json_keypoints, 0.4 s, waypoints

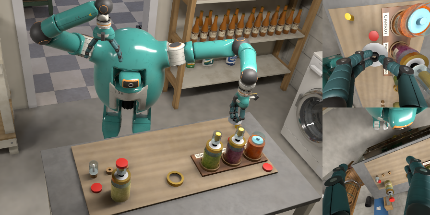R 282 -114 397, 0 0 -100, 0 100 0, 126, tips 0 -75 146, 12 74 147, -12 74 147. L 386 509 181, 0 -1 -100, 98 22 -1, 11, tips 0 13 146, 12 -16 146, -12 -15 147. Base. Camera 1677 14 1259, -77 8 -63, 3 99 10
{"right": {"points": [282.0, -114.6, 517.2, 282.1, -187.5, 397.1, 282.3, -41.4, 397.4], "thumb": [0.0, -74.9, 145.6], "index": [11.5, 73.6, 146.7], "middle": [-11.5, 73.6, 146.7]}, "left": {"points": [387.0, 510.5, 301.0, 401.6, 512.8, 180.9, 371.3, 506.0, 181.1], "thumb": [0.0, 12.8, 145.7], "index": [11.5, -15.9, 146.3], "middle": [-11.5, -14.9, 146.8]}, "base": [0.0, 0.0, 0.000]}

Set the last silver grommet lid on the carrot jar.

{"right": {"points": [282.1, -114.6, 517.2, 282.3, -187.5, 397.1, 282.4, -41.4, 397.3]}, "left": {"points": [438.1, 585.9, 311.1, 447.3, 586.9, 191.1, 427.8, 582.6, 191.2], "thumb": [0.0, 0.3, 140.2], "index": [11.5, -6.4, 142.7], "middle": [-11.5, -4.5, 142.9]}, "base": [0.0, -0.1, 0.000]}
